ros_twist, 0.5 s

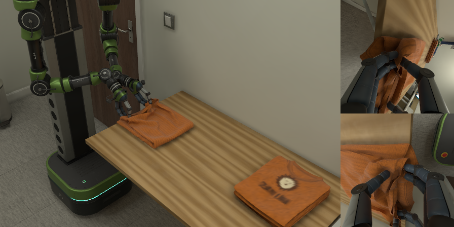R 405 48 816, 34 2 -94, -94 -5 -34, 29, tips 0 -24 145, 12 23 146, -12 23 147. L 403 212 822, 77 17 -62, 60 14 79, 0, tips 0 9 146, 12 -6 146, -12 -5 146. Base. Camera 1893 -1016 2109, -60 56 -58, 68 73 0

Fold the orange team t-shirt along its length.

right_twist: {linear: {x: 0.005, y: 0.000, z: -0.004}, angular: {x: 0.00, y: 0.00, z: 0.00}}
right_gripper: {position: 0.011}
right_thumb: {thumb_x: 0.000, thumb_y: 0.015, thumb_z: 0.000}
right_index: {index_x: 0.000, index_y: -0.014, index_z: 0.000}
right_middle: {middle_x: 0.000, middle_y: -0.014, middle_z: 0.000}
left_twist: {linear: {x: 0.000, y: 0.000, z: 0.000}, angular: {x: 0.00, y: 0.00, z: 0.00}}
left_gripper: {position: 0.000}
left_thumb: {thumb_x: 0.000, thumb_y: 0.000, thumb_z: 0.000}
left_index: {index_x: 0.000, index_y: 0.000, index_z: 0.000}
left_middle: {middle_x: 0.000, middle_y: 0.000, middle_z: 0.000}
cmd_vel: {linear: {x: 0.000, y: 0.000}, angular: {z: 0.000}}
